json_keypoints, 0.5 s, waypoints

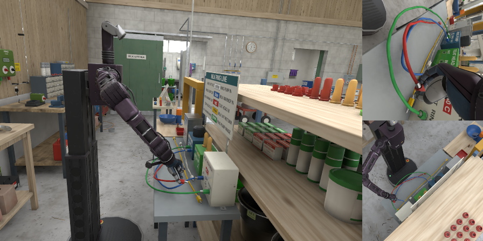R 425 -406 934, 48 -30 -83, 25 95 -20, 14, tips 13 26 104, 21 52 106, 5 52 105, -9 36 47, -18 35 43. Base. Camera 299 -1269 1431, 13 96 -24, 99 -12 6
{"arm": {"points": [368.0, -369.8, 1033.3, 420.8, -422.0, 937.6, 429.2, -390.3, 930.8], "thumb": [13.0, 26.1, 104.5], "index": [20.8, 52.4, 105.7], "middle": [5.0, 52.1, 105.1], "ring": [-8.8, 35.7, 46.8], "little": [-18.2, 34.9, 42.8]}, "base": [0.0, 0.0, 0.000]}

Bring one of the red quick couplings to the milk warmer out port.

{"arm": {"points": [432.0, -367.5, 1010.8, 492.3, -402.9, 912.7, 492.1, -383.6, 907.6], "thumb": [14.6, 44.4, 98.4], "index": [18.6, 42.3, 102.7], "middle": [4.4, 44.4, 101.9], "ring": [-8.5, 35.5, 47.0], "little": [-17.9, 34.8, 42.8]}, "base": [0.1, 0.0, 0.000]}
